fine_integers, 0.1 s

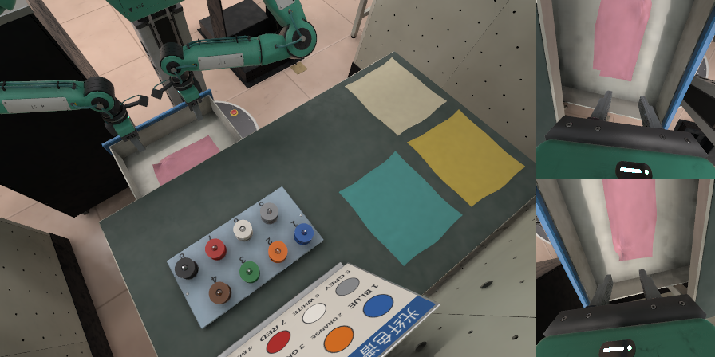R 255 -284 829, 13 1 -99, 99 0 13, 49. L 252 -67 829, 13 0 -99, -99 -1 -13, 49. Base. Camera 919 -190 1610, -36 22 -91, 56 83 -2
25464,-28394,82907,21509,21601,1484,4908,25218,-6653,82926,-21647,21452,-1491,4940,0,0,0

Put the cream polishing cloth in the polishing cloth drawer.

27493,-26541,86272,21750,21845,1013,4908,27205,-4922,86281,-21873,21682,-911,4940,-1,2,-1
